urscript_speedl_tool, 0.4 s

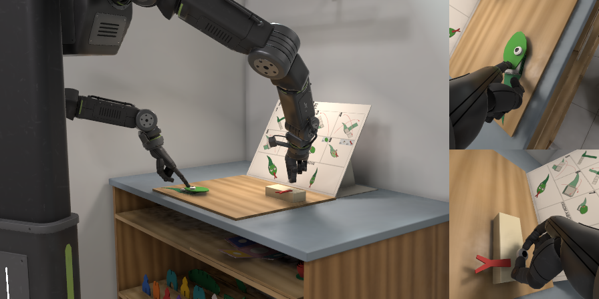R 185 324 1530, 0 100 0, -2 0 100, 6, tips 15 25 91, 15 51 92, 5 37 54, -8 34 49, -18 33 45. L -201 349 1642, -31 95 -6, -94 -31 -15, 0, tips 22 -70 73, 22 -123 78, 4 -34 53, -8 -32 49, -20 -31 45. Base. Camera 381, 0 15 99, 100 1 0

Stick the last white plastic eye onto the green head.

speedl(in_tool([0.269, 0.115, -0.010, 0.01, 0.01, -0.23]), a=5) # right
rq_move(255) # right
set_thumb([-0.001, 0.003, -0.001]) # right
set_index([0.000, 0.000, 0.000]) # right
set_middle([0.000, 0.000, 0.000]) # right
set_ring([-0.002, 0.002, -0.002]) # right
set_little([-0.001, 0.002, 0.000]) # right
speedl(in_tool([0.000, 0.000, 0.000, 0.00, 0.00, 0.00]), a=5) # left
rq_move(255) # left
set_thumb([0.000, 0.000, 0.000]) # left
set_index([0.000, 0.000, 0.000]) # left
set_middle([0.000, 0.000, 0.000]) # left
set_ring([0.000, 0.000, 0.000]) # left
set_little([0.000, 0.000, 0.000]) # left
set_base([0.000, 0.000, 0.000])
